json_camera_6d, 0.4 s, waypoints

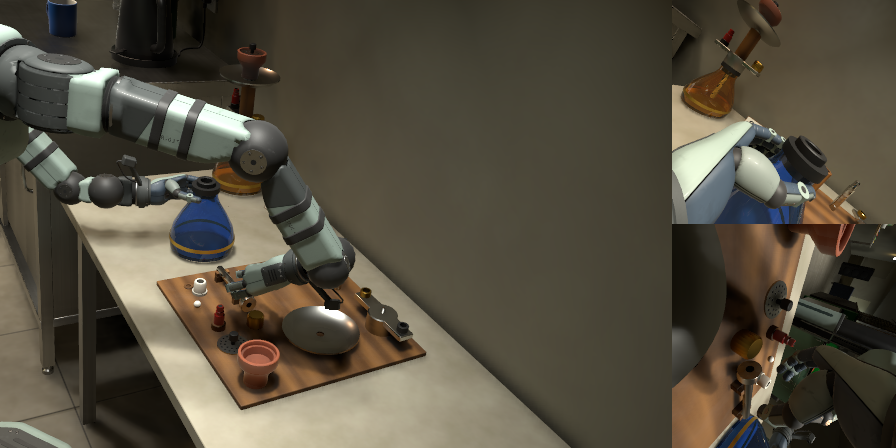R -161 112 1375, -46 10 88, -84 26 -47, 44, tips 12 11 105, 20 67 105, 5 67 105, -9 34 55. L -270 -61 1553, 91 30 -30, -40 38 -83, 46, tips 14 -5 104, 18 -62 105, 5 -65 105, -9 -72 102. Base. Camera 834, 15 -87 -46
{"right": {"position": [-0.161, 0.112, 1.375], "rotation": [0.278, 0.960, 0.033, -0.844, 0.260, -0.468], "gripper": 0.044, "thumb": [0.012, 0.011, 0.105], "index": [0.020, 0.067, 0.105], "middle": [0.005, 0.067, 0.105], "ring": [-0.009, 0.034, 0.055]}, "left": {"position": [-0.270, -0.061, 1.553], "rotation": [0.141, -0.874, -0.466, -0.400, 0.380, -0.834], "gripper": 0.046, "thumb": [0.014, -0.005, 0.104], "index": [0.018, -0.062, 0.105], "middle": [0.005, -0.065, 0.105], "ring": [-0.009, -0.072, 0.102]}, "base": [0.000, 0.000, 0.000]}

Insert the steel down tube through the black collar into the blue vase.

{"right": {"position": [-0.164, 0.143, 1.392], "rotation": [0.282, 0.959, 0.022, -0.848, 0.260, -0.462], "gripper": 0.032, "thumb": [0.012, 0.017, 0.105], "index": [0.020, 0.061, 0.105], "middle": [0.005, 0.061, 0.105], "ring": [-0.009, 0.033, 0.055]}, "left": {"position": [-0.272, -0.057, 1.558], "rotation": [0.156, -0.870, -0.467, -0.396, 0.379, -0.837], "gripper": 0.031, "thumb": [0.012, -0.049, 0.091], "index": [0.016, -0.038, 0.098], "middle": [0.004, -0.053, 0.101], "ring": [-0.010, -0.068, 0.101]}, "base": [0.000, 0.000, 0.000]}
